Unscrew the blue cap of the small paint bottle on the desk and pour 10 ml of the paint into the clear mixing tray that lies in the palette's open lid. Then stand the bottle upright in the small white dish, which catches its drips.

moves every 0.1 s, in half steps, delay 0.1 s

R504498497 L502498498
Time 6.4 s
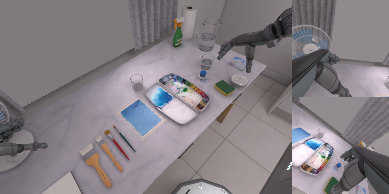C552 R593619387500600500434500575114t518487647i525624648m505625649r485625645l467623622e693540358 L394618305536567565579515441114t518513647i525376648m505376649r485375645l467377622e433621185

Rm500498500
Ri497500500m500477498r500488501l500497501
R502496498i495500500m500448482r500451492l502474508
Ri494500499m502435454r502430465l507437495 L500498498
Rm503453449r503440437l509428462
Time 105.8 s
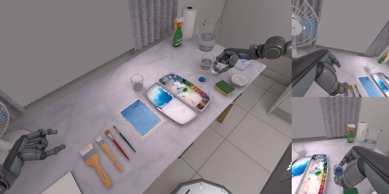C552 R594647410444582488478499598018t517531648i518579649m508553575r488551567l474549561e700586340 L409632306562557554565501424038t518483648i518406649m507448588r489452578l474453570e439628189

R602498504500544502500
R603502502500544502500
R605508503500546500500
R604520504500550500500
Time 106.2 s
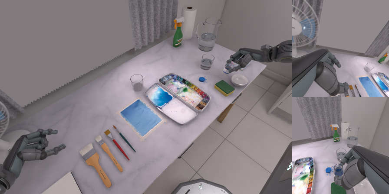C552 R611647412442581502502499600018t518531648i518579649m508553575r488551567l474549561e707572336 L409632306562557554565500424038t518483648i518406649m507448588r489452578l474453570e439628189

R602532504500554500500
R591548503500554500500
R577558501500552500500
R561560500500544500500
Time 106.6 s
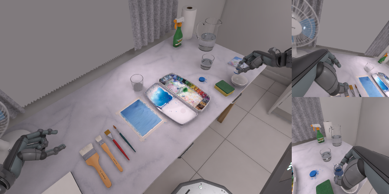C552 R627653414445581518530500595018t518531648i518579649m508553575r488551567l474549561e709575330 L409632306562557554565500424038t518483648i518406649m507448588r489452578l474453570e439628189

R542552500500534500500
R528536498502522500500
hold
R506506497
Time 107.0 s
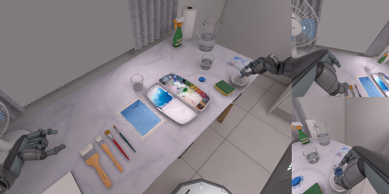C552 R634661414449581528547499588018t518531648i518579649m508553575r488551567l474549561e709586323 L409632306562557554565500424038t518483648i518406649m507448588r489452578l474453570e439628189

R502500498500502498500
hold
hold
hold
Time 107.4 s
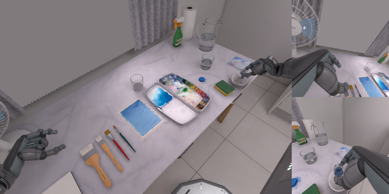C552 R634662414450581529548499588018t518531648i518579649m508553575r488551567l474549561e708587323 L409632306562557554565500424038t518483648i518406649m507448588r489452578l474453570e439628189

hold
hold
R500496498
R498496498
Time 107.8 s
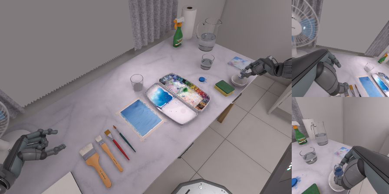C552 R634662414450582529548499588018t518531648i518579649m508553575r488551567l474549561e708587323 L409632306562557554565500424038t518483648i518406649m507448588r489452578l474453570e439628189

hold
hold
hold
R499512496500500502500
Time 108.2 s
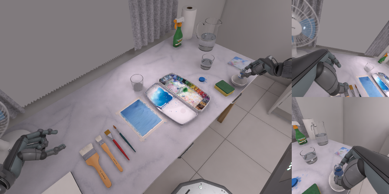C552 R634662414450582529548499588018t518531648i518579649m508553575r488551567l474549561e708587323 L409632306562557554565500424038t518483648i518406649m507448588r489452578l474453570e439628189

R499526494
R499542494
R499546496
R498544498
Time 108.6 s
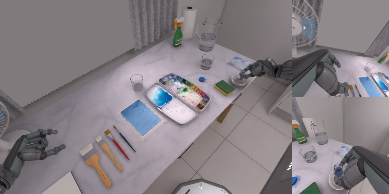C552 R634666414449581528548499588018t518531648i518579649m508553575r488551567l474549561e707594320 L409632306562557554565500424038t518483648i518406649m507448588r489452578l474453570e439628189

R500538498
R499528496
R501518496
R500510498
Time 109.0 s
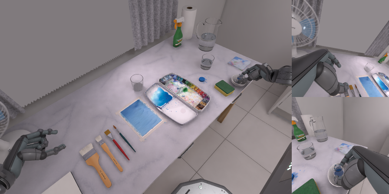C552 R634673414449581528548499588018t518531648i518579649m508553575r488551567l474549561e704601317 L409632306562557554565500424038t518483648i518406649m507448588r489452578l474453570e439628189

R500508498
hold
hold
hold
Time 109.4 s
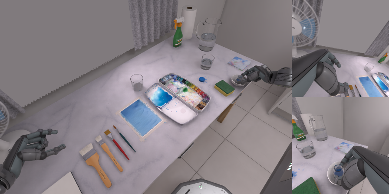C552 R634674414449581529548499588018t518531648i518579649m508553575r488551567l474549561e703602316 L409632306562557554565500424038t518483648i518406649m507448588r489452578l474453570e439628189

hold
Rt501512497i502489497
Rt499500500i500499500
Rt500499500i500501500
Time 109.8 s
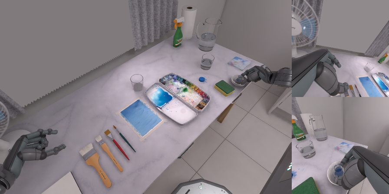C552 R634674414449581529548499588018t518530648i518580649m508553575r488551567l474549561e703602316 L409632306562557554565500424038t518483648i518406649m507448588r489452578l474453570e439628189

hold
Rt501500500i500501500
Rt500499500
Rt500495500i500505500m500500501r500500501
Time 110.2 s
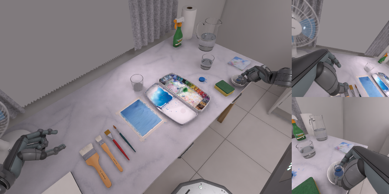C552 R634674414449581529548499588022t518528648i518582649m508553575r488551567l474549561e703602316 L409632306562557554565500424038t518483648i518406649m507448588r489452578l474453570e439628189

Rt500494500i500507500m500499506r500498505l501498503
Ri500505500m500499507r500499504l501498507
Rm499500507r500498508l500499504
R500494498t500497500i500501500m499500507l500499502
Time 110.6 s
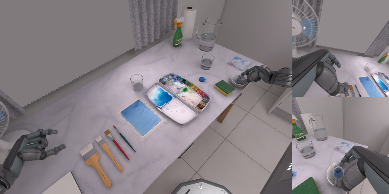C552 R634674414449581529548499588028t518524648i518587649m508552581r488549571l475547565e704602316 L409632306562557554565500424038t518483648i518406649m507448588r489452578l474453570e439628189

R500484498m500500506r500499506l500500502
R500474498m500500503r500500503
R502466498i500501500m500500502r500500502
R500454498t500501500l500500502
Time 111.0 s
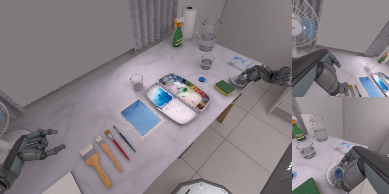C552 R634672414449581529548499588031t518522648i518588649m507552587r488548578l474547568e705599318 L409632306562557554565500424038t518483648i518406649m507448588r489452578l474453570e439628189

R500436498
R500416498i500499500l501500502
R502398498
R500392498
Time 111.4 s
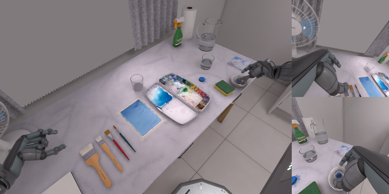C552 R634662414449581529548499588030t518523648i518589649m507552588r488548578l474547570e709584324 L409632306562557554565500424038t518483648i518406649m507448588r489452578l474453570e439628189

R500396498l500499501
R498406498
R497420496
R497436496
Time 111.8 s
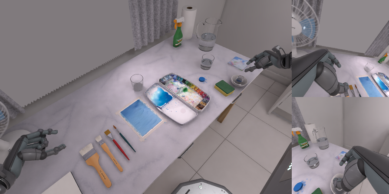C552 R634646414449581529548499587029t518523648i518588649m507552588r488548578l474546571e709556337 L409632306562557554565500424038t518483648i518406649m507448588r489452578l474453570e439628189

R497458496
hold
hold
hold
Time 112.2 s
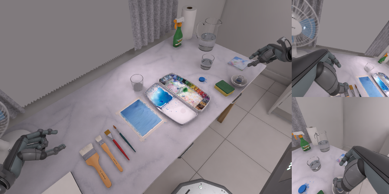C552 R633639414449581529548499588029t518523648i518588649m507552588r488548578l474546571e705543343 L409632306562557554565500424038t518483648i518406649m507448588r489452578l474453570e439628189

hold
hold
hold
hold
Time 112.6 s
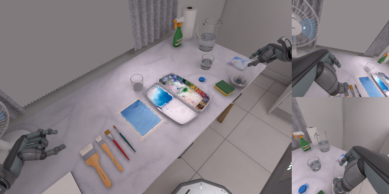C552 R633639414449581529548499588029t518523648i518588649m507552588r488548578l474546571e705543343 L409632306562557554565500424038t518483648i518406649m507448588r489452578l474453570e439628189

hold
hold
hold
hold
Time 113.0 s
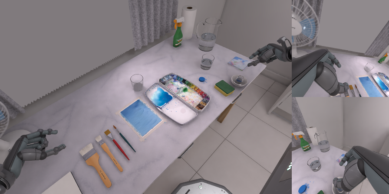C552 R633639414449581529548499588029t518523648i518588649m507552588r488548578l474546571e705543343 L409632306562557554565500424038t518483648i518406649m507448588r489452578l474453570e439628189

hold
hold
hold
hold
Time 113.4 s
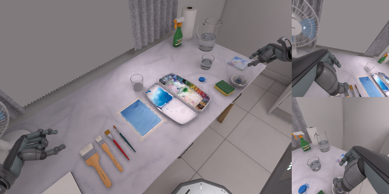C552 R633639414449581529548499588029t518523648i518588649m507552588r488548578l474546571e705543343 L409632306562557554565500424038t518483648i518406649m507448588r489452578l474453570e439628189

hold
hold
hold
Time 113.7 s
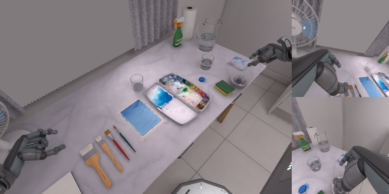C552 R634639414449581529548499588029t518523648i518588649m507552588r488548578l474546571e705543343 L409632306562557554565500424038t518483648i518406649m507448588r489452578l474453570e439628189

hold
hold
hold
hold
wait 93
done
